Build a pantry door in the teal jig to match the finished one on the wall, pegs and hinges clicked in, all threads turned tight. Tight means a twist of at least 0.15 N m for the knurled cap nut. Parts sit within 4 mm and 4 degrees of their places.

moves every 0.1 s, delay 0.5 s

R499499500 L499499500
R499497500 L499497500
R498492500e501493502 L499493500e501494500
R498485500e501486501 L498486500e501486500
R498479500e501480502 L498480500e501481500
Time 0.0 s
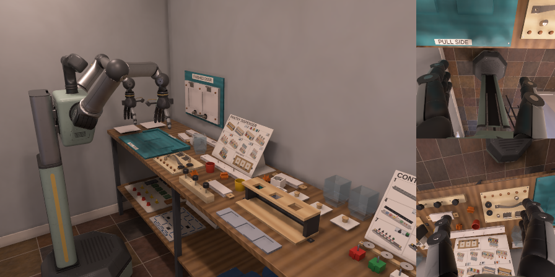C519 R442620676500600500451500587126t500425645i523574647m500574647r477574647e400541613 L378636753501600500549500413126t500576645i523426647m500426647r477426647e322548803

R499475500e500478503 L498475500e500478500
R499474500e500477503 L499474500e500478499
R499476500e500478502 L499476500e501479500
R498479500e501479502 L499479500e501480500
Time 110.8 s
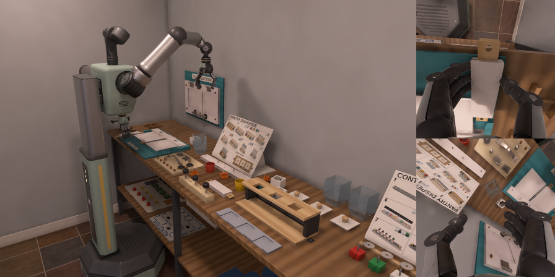C519 R499583759500600500404500527069t500456645i523543646m500542647r477543647e461507692 L340690843502600501445500584049t500534644i523468647m500468646r477467647e280570840

L513499506
L512499504
L509499501
L507499498
L505499496
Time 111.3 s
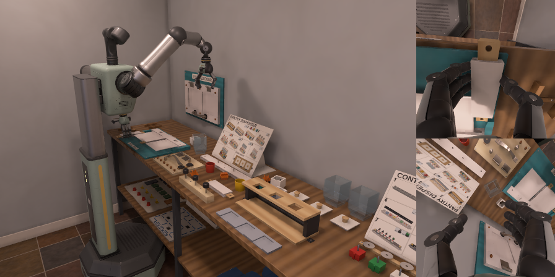C519 R499583758500600500404500527069t500456645i523543646m500542647r477543647e461507692 L342690844502600501445500584049t500534644i523468647m500468646r477467647e281571841

hold
hold
hold
L503499497
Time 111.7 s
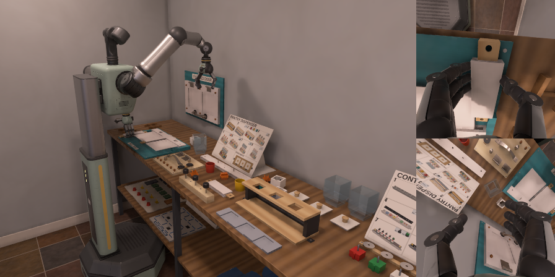C519 R499583759500600500404500527069t500456645i523543646m500542647r477543647e461507692 L347690845502600501445500584049t500534644i523468647m500468646r477467647e285572844

L505499497
L504499498
hold
hold
hold
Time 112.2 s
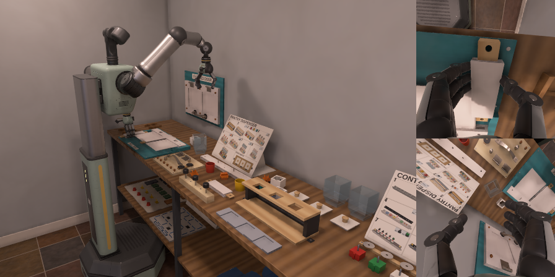C519 R499583759500600500404500527069t500456645i523543646m500542647r477543647e461507692 L348690845503600501445500584049t500534644i523468647m500468646r477468647e287572845

Lt500486497i500508499m500508499r500508499
Lt500501500i500501500m500501500r500501500
Li500499500m500499500r500499500
hold
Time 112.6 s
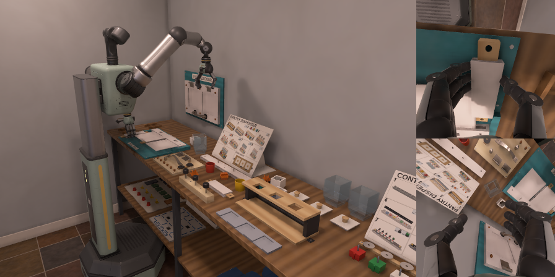C519 R499583759500600500404500527069t500456645i523543646m500542647r477543647e461507692 L350690844503600501445500584049t500534644i523468647m500468646r477468647e288572846

Lt500499500i500499500m500499500r500499500
Lt500500499i500499500m500499500r500499500
Lt500504500i500494500m500495500r500494500
Lt500509500i500490500m500491500r500491500
Lt500512500i500489500m500489500r500489500
Lt500509500
Lt500505500
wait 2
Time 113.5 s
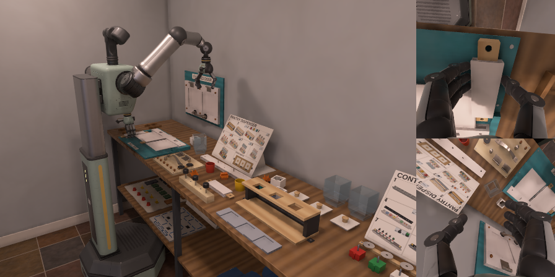C519 R499583759500600500404500527069t500456645i523543646m500542647r477543647e461507692 L350690844503600501445500584057t500538644i523463647m500464646r477463647e288572846

hold
L488498490498500500500
L475498482497500499500
L466497477496500498500e468493475
L466497475496500498500e470493473
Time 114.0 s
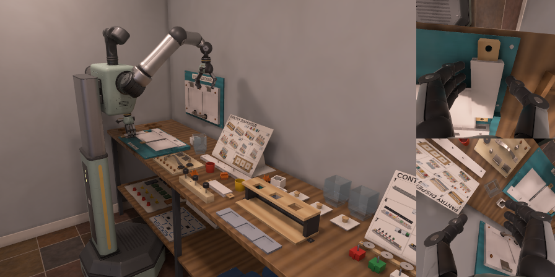C519 R499583759500600500404500527069t500456645i523543646m500542647r477543647e461507692 L350690844503600501445500584076t500548645i523454647m500454646r477454647e288572846

L476498473496500499500e479496481
L490498473497500499500e492496492
L505499472e502501503
L514499474
L515499486
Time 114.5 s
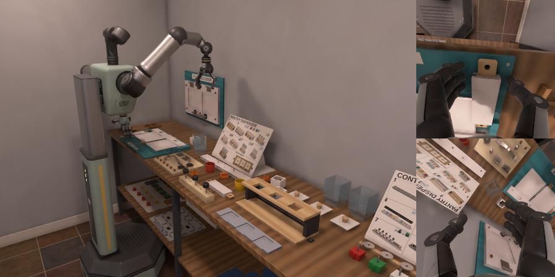C519 R499583759499600500404499527069t500456645i523543646m500542647r477543647e461507692 L341690839504600497445504584076t500548645i523454647m500454646r477454647e279570840

L513499497
L513499505
L514499508
L516500510
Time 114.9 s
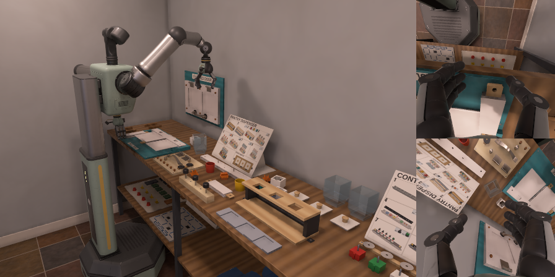C519 R499583758500600500404500527069t500456645i523543646m500542647r477543647e461507692 L335690827505600493445509583076t500548645i523454647m500454646r477454647e274569835

L517500510
L515499509
L512499507t500500501
L506499503
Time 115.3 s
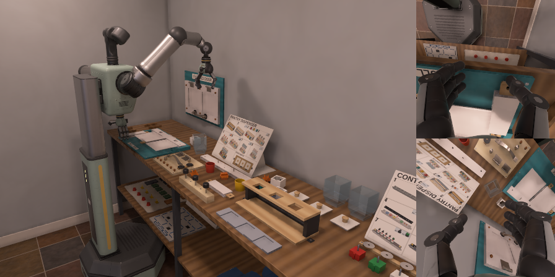C519 R499583759500600500404500527069t500456645i523543646m500542647r477543647e461507692 L342689825505600493445509583076t500548645i523454647m500454646r477454647e281571841

hold
hold
hold
hold
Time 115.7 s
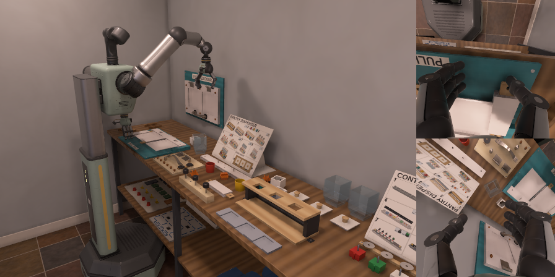C519 R499583759500600500404500527069t500456645i523543646m500542647r477543647e461507692 L349689830505600493445509583076t500548645i523454647m500454646r477454647e286572845

Lt500500499
L501499500
L504499502
L507499504
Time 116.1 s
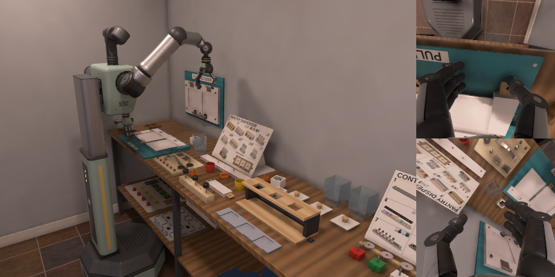C519 R499583758500600500404500527069t500456645i523543646m500542647r477543647e461507692 L350689830505600493445509583076t500548645i523454647m500454646r477454647e287573845

L509499505
L509499505
L508499504
L506500503
Lt500500501
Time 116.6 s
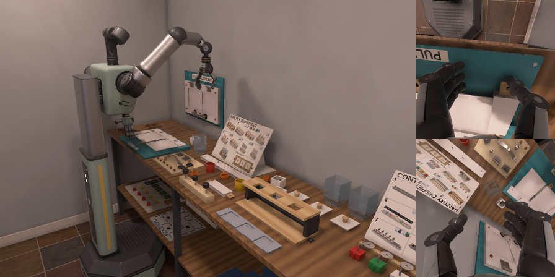C519 R499583758500600500404500527069t500456645i523543646m500542647r477543647e461507692 L351689831505600493445509583076t500548645i523454647m500454646r477454647e288573846

L500499499
hold
hold
R505510486500498500500t500496500i500503500m500504500r500504500 L495495495
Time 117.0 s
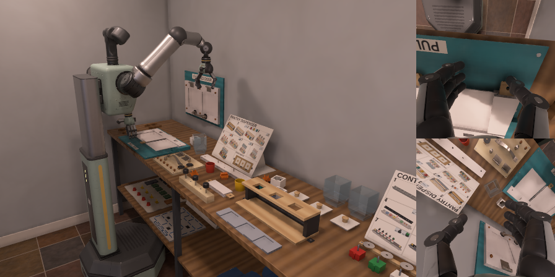C519 R499583759500600500404500527069t500456645i523543646m500542647r477543647e461507692 L355689833505600493445509583076t500548645i523454647m500454646r477454647e291573848

R511521473500495500500 L491489493t500501500
R516528462500493500500 L493475493
R517530458501492500500 L498461496
R517532458501492500500 L500458498t500500499
